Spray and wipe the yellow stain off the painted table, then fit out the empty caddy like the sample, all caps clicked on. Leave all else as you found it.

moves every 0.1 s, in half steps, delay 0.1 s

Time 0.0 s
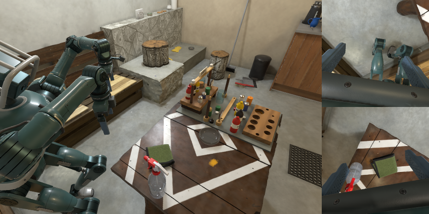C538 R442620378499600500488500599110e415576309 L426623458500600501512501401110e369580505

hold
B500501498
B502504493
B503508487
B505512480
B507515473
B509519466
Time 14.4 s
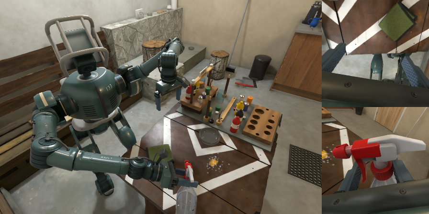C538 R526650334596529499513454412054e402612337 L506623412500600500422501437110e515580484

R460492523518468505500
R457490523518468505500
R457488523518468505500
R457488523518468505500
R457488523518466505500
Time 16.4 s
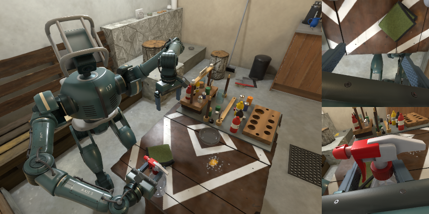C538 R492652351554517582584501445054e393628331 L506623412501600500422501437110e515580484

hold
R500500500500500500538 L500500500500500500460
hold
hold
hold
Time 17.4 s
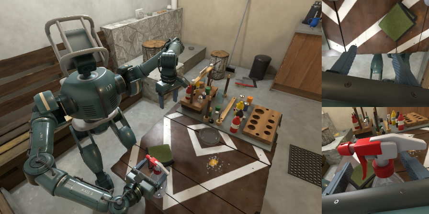C538 R492652351554517582584501445092e393628331 L506623412501600500422501437070e515580484

R484494475 L492528488500496500500
R466488451 L486558474500494500500
R451478434e474482488 L481582462500492500500
R440468436498500501500 L479592459500490500500
R433450462495500503500 L477596457500488500500e507506448
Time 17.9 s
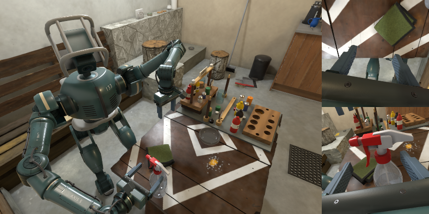C538 R484649341554517582583501445092e390626330 L502636406501600501425501433070e517582480

R428436491492498505500 L476598456500490500500e504508443
R426426507492498505500 L477596457500490500500e503514438
R427426509492500505500 L477596457500490500500e503520431
R427428509490500506500 L479594459498490501500e503522434
R423430509490500506500 L480588465498492501500
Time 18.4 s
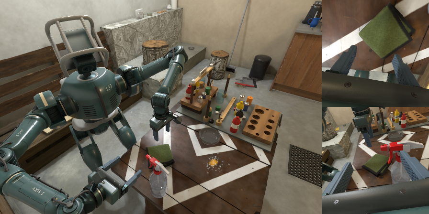C538 R466632339553526581583501445092e370613326 L496661394501600501432502427070e518585464

R419436511490500506500 L488572477500494500500
R415444512491498508500 L494554490
R409454511489498509500 L498528497
R403462512488498508500e417478522
R399472513488500508500
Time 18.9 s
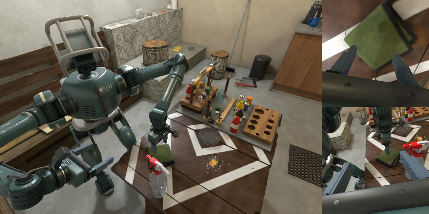C538 R443617342551537577583501445092e349604328 L494676390501600502435502424070e519591453

R399480513488500508500
R398484511487498509500 L500500500
R398486511488498510500
R400488511488498510500
R408488512488498508500
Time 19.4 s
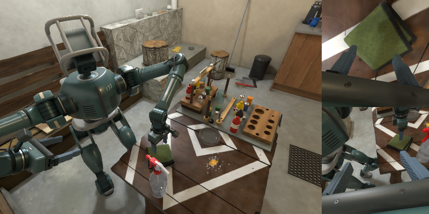C538 R416612345548550572583501445092e327604336 L494676390501600501435501424070e519591453

R427490509492500505500
R447494506494500506500
R473498503
R491498501498498501500
hold
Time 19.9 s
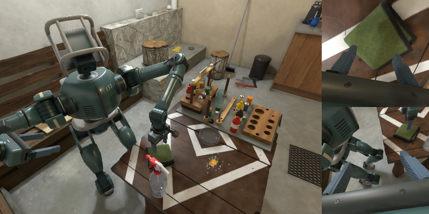C538 R402610347545556569583501445092e316609342 L494676390501600501435501424070e519591453

hold
L500524500e507518496
L501546497497500499500e513538491
L502558499
L500554500
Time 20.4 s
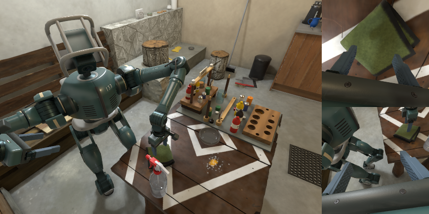C538 R402610347545556569584501445092e316609342 L494682390501600500435501424070e520594452

L500548500
L500536500e506526491
L500520500e505520497
Le503510501
L500504500
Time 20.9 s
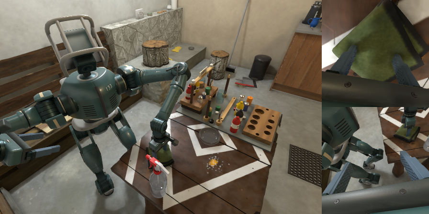C538 R402610347545556569584501445092e316609341 L494691390501600500435501424070e522601450

hold
L500504500500500500490
L500504500500500500490
L500504500500500500490
L501504502500500500490
L501504502501500502490
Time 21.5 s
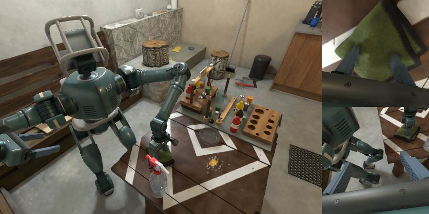C538 R402610347545556569584501445092e316609341 L494691390501600500435501424059e522601450

L501504502501500502490
L498504501500500500490
L498504501500500500490
L499504503502500499490
L501504502502500499490
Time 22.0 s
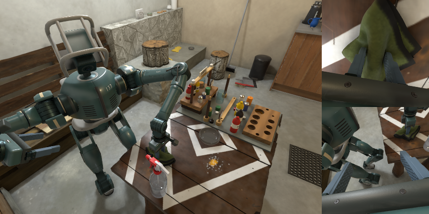C538 R402610347545556569584501445092e316609341 L494691390501600500435500424032e522601450

L501504502500500500490
L501504502501500502490
L501504502501500502490
L498504501500500500492
L498504501500500500493
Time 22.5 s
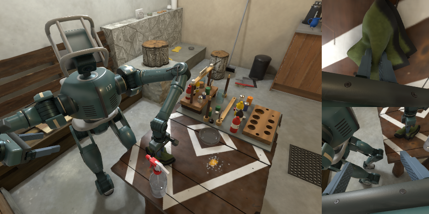C538 R402610347545556569584501445092e316609341 L494691390501600500435501424015e522601450

L498504501500500500493
L501500502500500500493
L503474501500500500494
L509444499
L534428495
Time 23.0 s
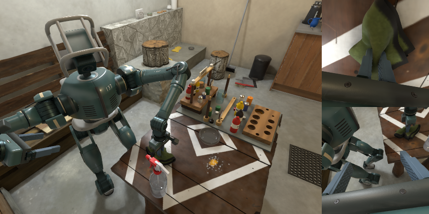C538 R402610347545556569584501445092e316609341 L495687390501600500435501424012e522600451

L562432489499500498500
L587458484498500497500e506492527
L602484482497500495500e506502517
L610500482496498493500e508512512
L610502482494498494500e507518507
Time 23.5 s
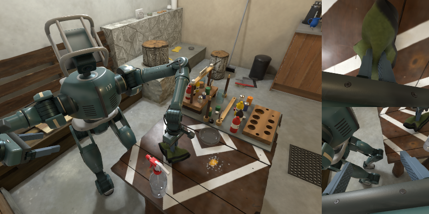C538 R402610347545556569584501445092e316609342 L514676387503600498435501424012e523597458

L609502480494500494500e505518497
L609502480496500493500
L609500480496500493500
L607502481494500494500
L601510480494500494500
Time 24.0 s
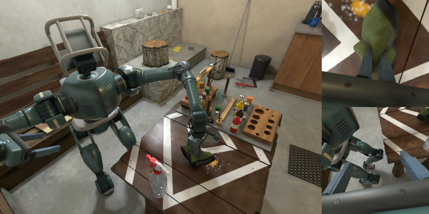C538 R402610347545556569584501445092e316609342 L543676382508600495435501424012e524603456

L592520481
L569538485497500495500
L543552489
L522556493
L509548496
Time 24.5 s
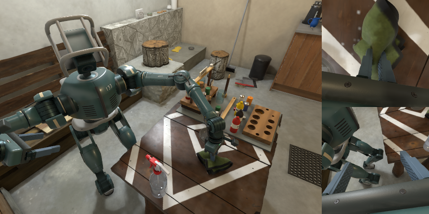C538 R402610347545556569584501445092e316609342 L562685379510599492435501424012e524612449

L502528499
hold
hold
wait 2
L500506500
L496508500
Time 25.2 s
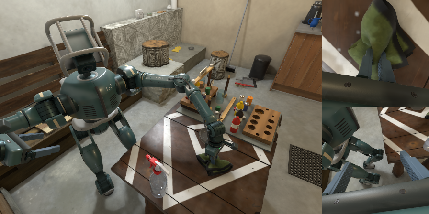C538 R402610347545556569584501445092e316609342 L562690379511599492435501424012e524615448

L464510499
L432508501
L441508507
L477510517
L529512515
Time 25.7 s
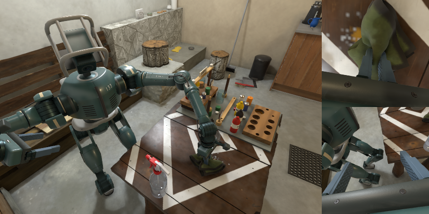C538 R401610347545556569584501445092e316609342 L553691379512599492435501424012e525613451

L571510507
L595510496
L595512485
L561512480
L520512480
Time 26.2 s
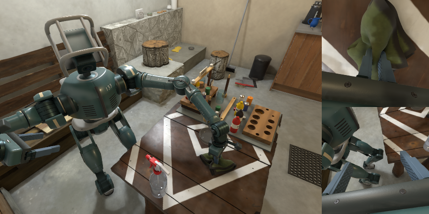C538 R401610347545556569584501445092e316609341 L569691379510599492435501424012e523619444

L473512487
L429514493
L404514507
L402514518
L434514523
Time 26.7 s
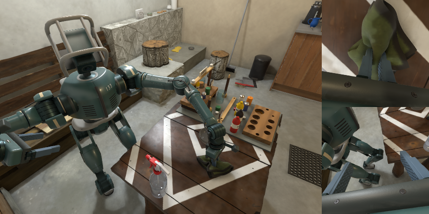C538 R401610347545556569584501445092e316609341 L561691377512599492435502424012e524616447

L475514523
L527514509
L563514495
L558514491
hold
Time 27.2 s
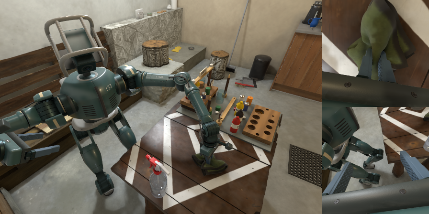C538 R401610347545556569584501445092e316609342 L559691379510599492435501424012e525616449

L508514502
hold
hold
L502482503
L496450505
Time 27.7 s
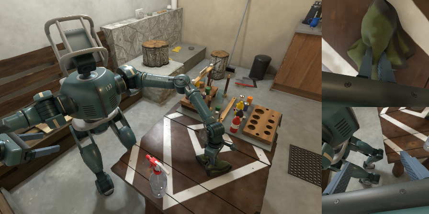C538 R401610347545556569584501445092e316609342 L562691378511599492435501424012e524617448

L471430507501500502500
L440428510502500503500
L415452516504500502500
L400482519505500504500e501464531
L393498521504500507500
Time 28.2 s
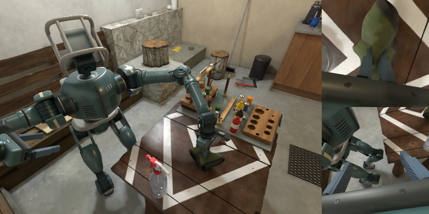C538 R402610347545556569584501445092e316609341 L548677381510599494435502424012e525608455

L391502520504500507500
L391502520504500507500
L391502520506500506500
L391502520506498506500
L391504520504500507500e492480491
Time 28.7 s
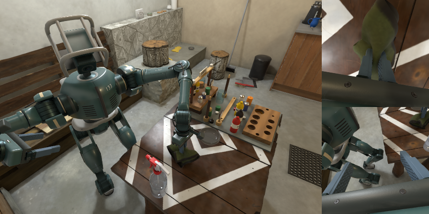C538 R402610347545556569584501445092e316609341 L520677386506600498435502424012e525602459

L396508519504500507500e492486484
L405518518e493494478
L428538513502500503500e495506474
L453552509502500503500
L476554503
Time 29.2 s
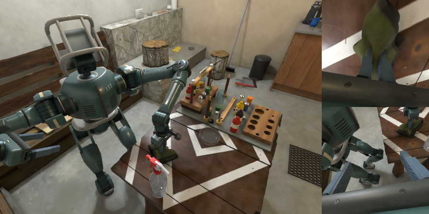C538 R402610347545556569584501445092e316609341 L496682390502600500435501424012e523600455

L489546502
L497528499
hold
hold
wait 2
L503502501500500500540
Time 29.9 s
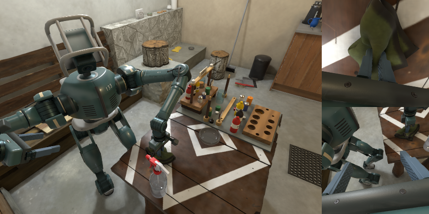C538 R402610347545556569584501445092e316609342 L494690391501600500435501424012e523604451

L503502501500500500540
L500502500500500500540
L500502500500500500540
hold
hold
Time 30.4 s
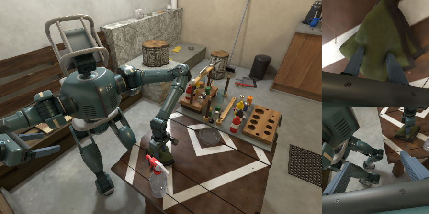C538 R402610347545556569584501445092e316609341 L494690390501600500435501424048e523604451

hold
hold
L501500502
L503478501
L502448499
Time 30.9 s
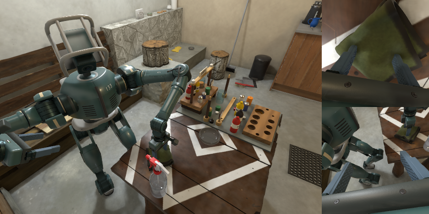C538 R402610347545556569584501445092e316609341 L494690391501600500435501424070e523604451

L502420499
L500404500499502498500e491452527
L503398501494504494500
L506396498492508491500
L507398500491508489500
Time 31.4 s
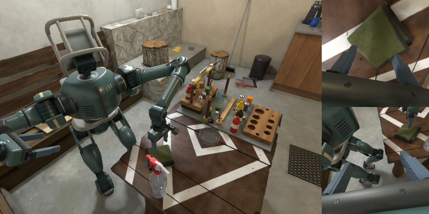C538 R402610347545556569584501445092e316609341 L495670390503600498434501425070e522595457

L506398498489508490500
L506398498489508490500e483460530
L508398497491510489500e481458526
L508396497491510489500e482464524
L506398498489508490500e483470522
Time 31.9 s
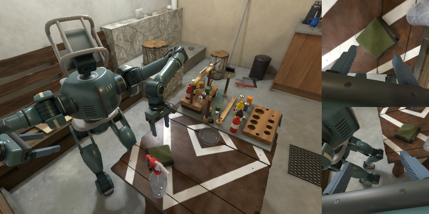C538 R402610347545556569584501445092e316609341 L497642390512599488428500431070e518584466

L506402498489508490500e484472520
L506408498492508491500e484472515
L504426500493506493500
L504446500494504494500
L502470499
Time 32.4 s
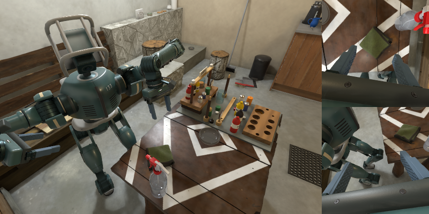C538 R402610347545556569584501445092e316609342 L498618390519596479423501436070e514577470

L500488500499500498500
hold
hold
hold
B499500499
B497502498
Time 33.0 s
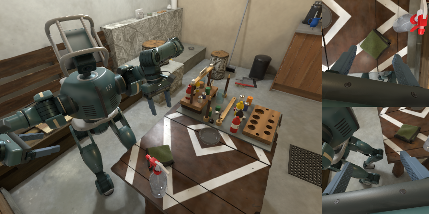C538 R402610347545556569584501445092e316609341 L498614390520595477423501436070e513576471

B495504496
B493507494
B490508492
B488510490
L500500500 B485512488
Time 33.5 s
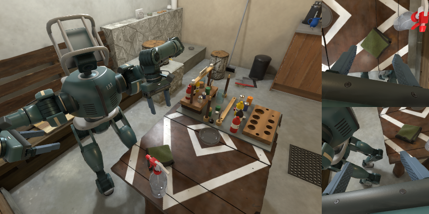C538 R400610351546556569583501444092e314609347 L498614392520595477422501438070e514576473

B483514486
B481516485
B479518483
B477519481
B475521479
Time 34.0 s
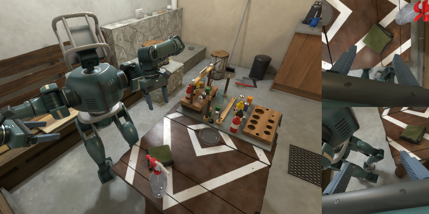C538 R395610363550556566580501439092e310609363 L495614399518595476419501442070e515576479

B473523477
B471525476
B470526475
B468527473
B466529471
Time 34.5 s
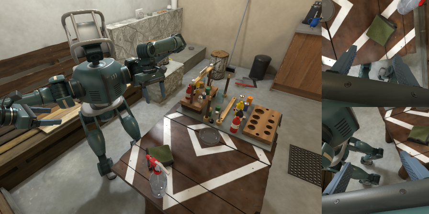C538 R389610382555556562574501433092e304609390 L491614410516595474414501449070e518576488

B464531470
B462533469
B461534467
B460535466
B459536465
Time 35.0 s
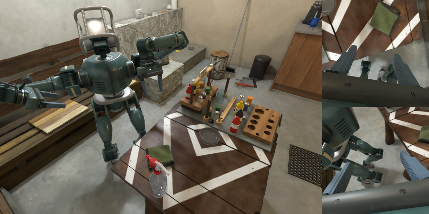C538 R383610409562556555566501425092e299609427 L488614425513595473409501459070e523576499

B457537464
B456538463
B455539462
B454540461
B453541460
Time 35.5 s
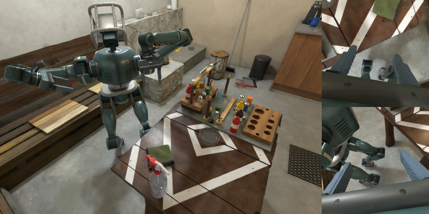C538 R380610442569556546555501417092e299609470 L486614443510595471404501471070e531576512

B452542460
B451543459
B451543459
B450543458
B450543458
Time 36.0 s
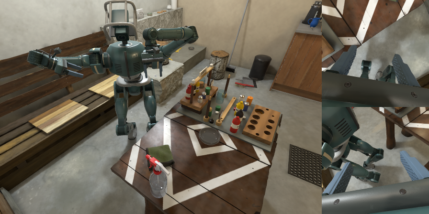C538 R382610478575556536542501409092e306609518 L487614464505595470401501486070e542576526

B450544457
B450544458
B450545458
B450545458
B450544457
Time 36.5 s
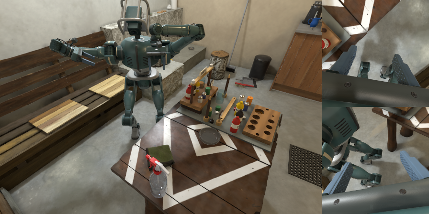C538 R390610516579556524528501404092e321609567 L491614486501595470400501501070e555576538

B450543457
B450543458
B451543459
B451543459
B452542459
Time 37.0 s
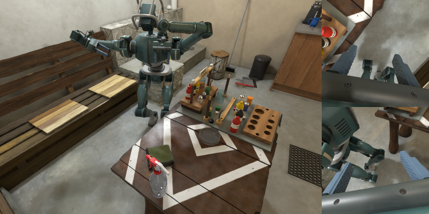C538 R403610551582556511513501401092e343609613 L499614506496595470401501517070e570576547

B453542460
B454541461
B454540462
B455538463
B457537463
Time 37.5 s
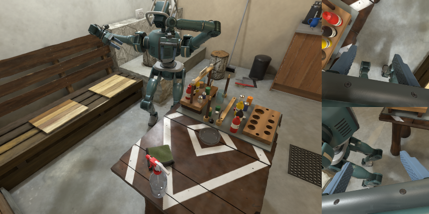C538 R421610582583556499498501400092e370609652 L509614523491595471405501531070e585576554

B458537464
B459536466
B460534467
B462533468
B464531469
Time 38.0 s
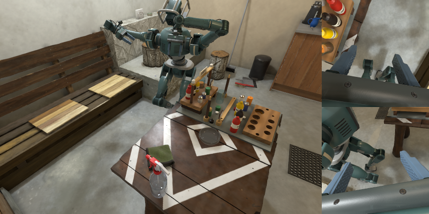C538 R440610608582556488485501401092e399609683 L520614538488595472410501543070e599576558

B465530471
B467528472
B468527474
B471525476
B472523477
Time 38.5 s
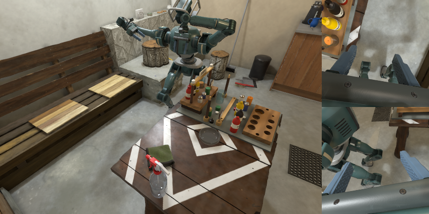C538 R458610626580556480475501403092e425609706 L530614549485595474415501552070e611576560

B474522478
B476520480
B479518482
B481516484
B483515486
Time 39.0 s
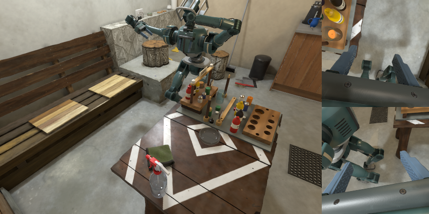C538 R472610639578556473467501405092e446609720 L538614555483595475419501559070e620576561

B484513488
B487511489
B489509491
B492507493
B494505495
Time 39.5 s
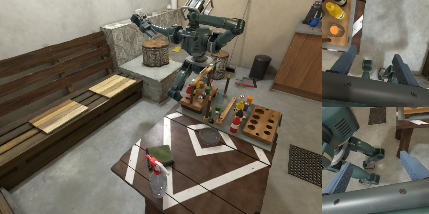C538 R481610645577556470463501407092e458609728 L543614559482595476422501562070e625576561

B496503497
hold
hold
hold
hold
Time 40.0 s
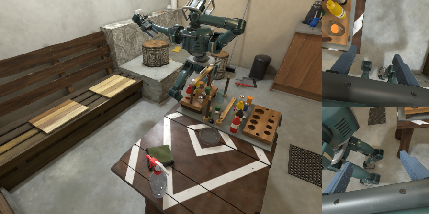C538 R483610647577556469462501407092e461609730 L544614560481595476422501563070e626576561

B500502500
B500504499
B500507499
B500510499
B500513498
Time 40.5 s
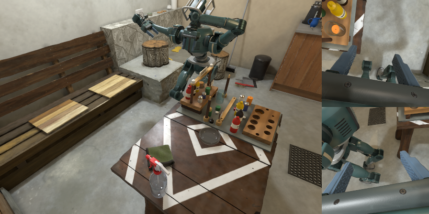C538 R484610646577556469462501407092e462609729 L545614559481595476423501563070e627576560

B500516498
B501518498
B501521497
B501523497
B500525497
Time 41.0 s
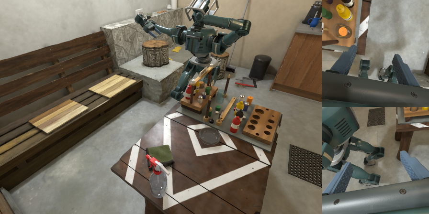C538 R490610641577556469462501408092e469609724 L550614554481595476423501564070e633576554

B501528497
B501530496
B501532495
B501533495
B501535495
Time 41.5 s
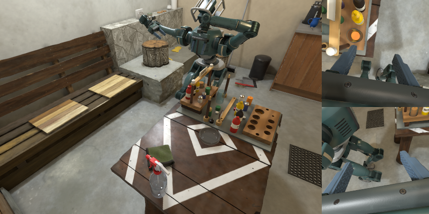C538 R501610632576556468460501408092e481609716 L560614544481595476424501565070e642576544

B501536496
B501538495
B501539495
B501540495
B501540495
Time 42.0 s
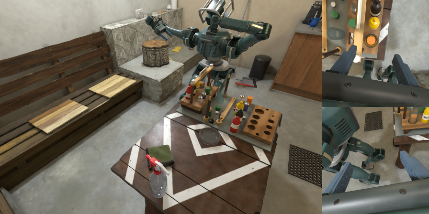C538 R515610621575556466459501409092e496609704 L572614532481595477425501566070e654576530

B501541495
B501541494
B502541494
B502541495
B501540495
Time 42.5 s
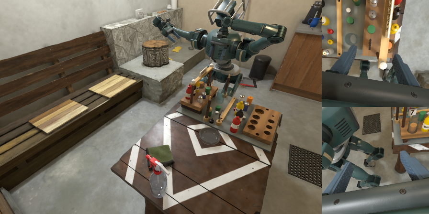C538 R530610608575556465457501410092e513609692 L586614518480595477426501568070e668576514

B501540495
B501540495
B501539495
B501537495
B501536495
